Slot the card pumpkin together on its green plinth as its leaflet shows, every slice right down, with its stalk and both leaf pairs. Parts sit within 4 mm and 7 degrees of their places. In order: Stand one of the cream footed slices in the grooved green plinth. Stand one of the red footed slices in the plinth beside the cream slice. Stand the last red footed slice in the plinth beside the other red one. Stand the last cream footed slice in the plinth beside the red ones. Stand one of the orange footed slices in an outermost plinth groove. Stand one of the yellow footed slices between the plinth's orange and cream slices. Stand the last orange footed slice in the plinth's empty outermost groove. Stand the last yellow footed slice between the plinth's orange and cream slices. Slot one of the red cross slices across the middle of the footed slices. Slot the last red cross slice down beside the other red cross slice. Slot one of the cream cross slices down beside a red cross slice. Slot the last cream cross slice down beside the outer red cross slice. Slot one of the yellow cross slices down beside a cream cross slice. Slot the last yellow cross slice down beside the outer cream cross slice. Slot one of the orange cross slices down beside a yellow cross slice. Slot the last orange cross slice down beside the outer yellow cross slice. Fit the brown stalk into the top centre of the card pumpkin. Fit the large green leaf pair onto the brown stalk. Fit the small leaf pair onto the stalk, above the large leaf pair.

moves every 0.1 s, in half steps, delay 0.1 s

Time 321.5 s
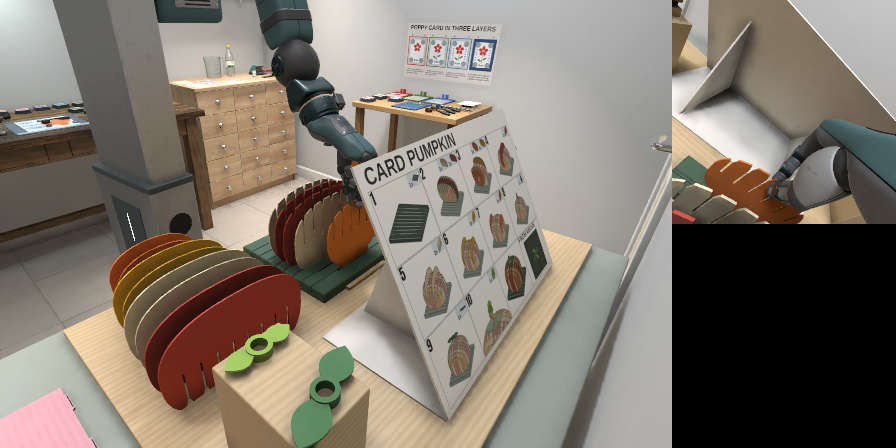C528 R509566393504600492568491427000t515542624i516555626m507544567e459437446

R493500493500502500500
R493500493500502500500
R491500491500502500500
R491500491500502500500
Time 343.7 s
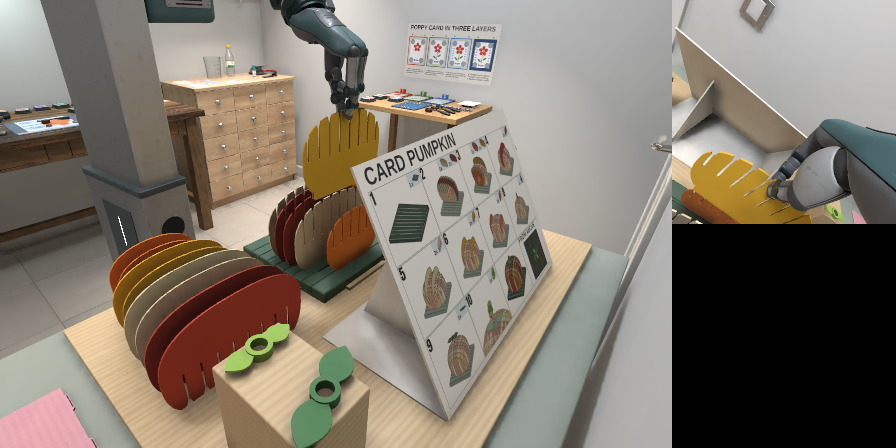C528 R505530396506600495567492426000t516541624i516554625m506544567e447406453

hold
R500524502
R502550502498498500500
R506578503498496502500
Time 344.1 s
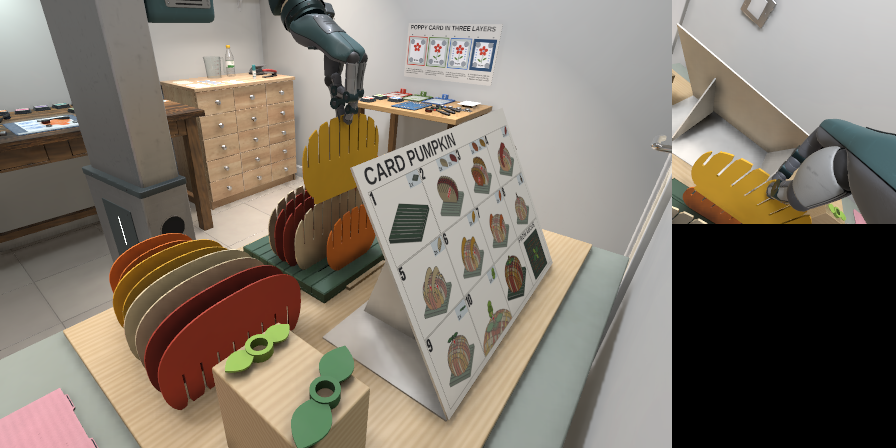C528 R504534396506600495567492426000t516541624i516554625m506544567e448407452

R505596505498496502500
R503592504498496500500
R503576504496496499500
R501554504
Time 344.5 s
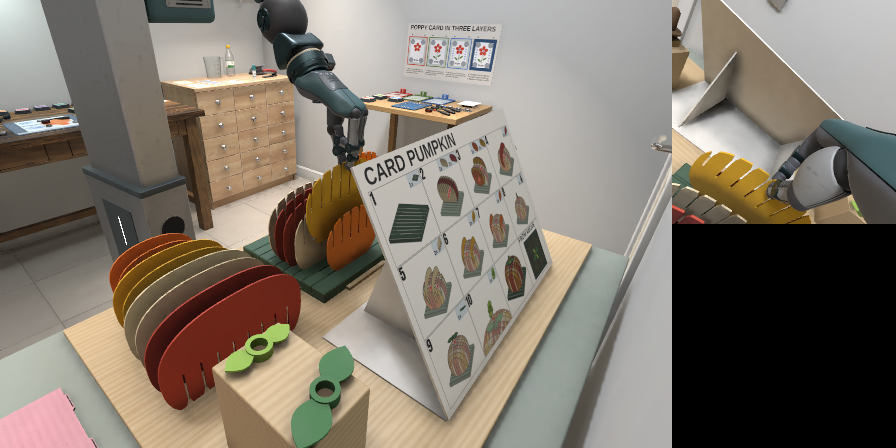C528 R506552397505600493569492428000t516541624i516554625m506544567e454421447

R500536502
R500524500500500500500
R500516500
hold
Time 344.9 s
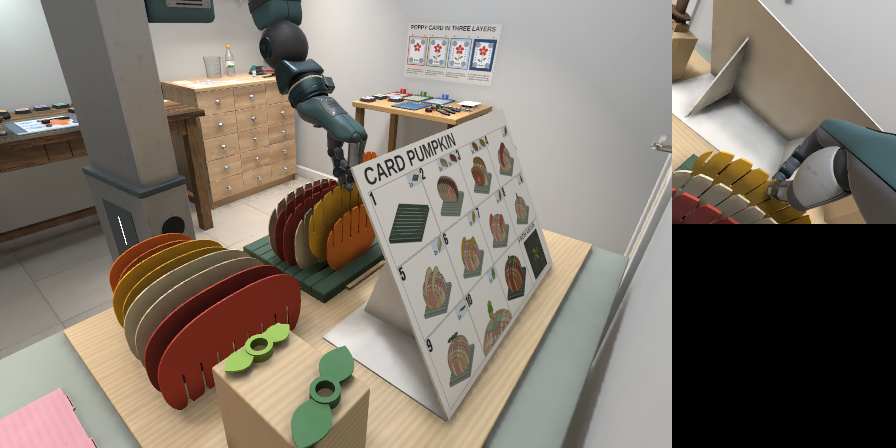C528 R506560397505600492570491429000t516541624i516554625m506544567e456429445

hold
hold
R500502502
R501504504500498500500
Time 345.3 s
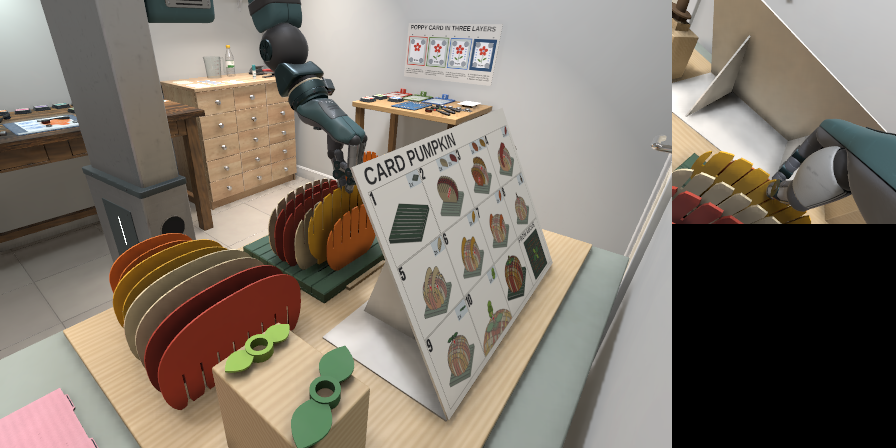C528 R506560397505600492570491429000t516541624i516554625m506544567e456430445

R503506504
R501510504
R500512502
R500510500
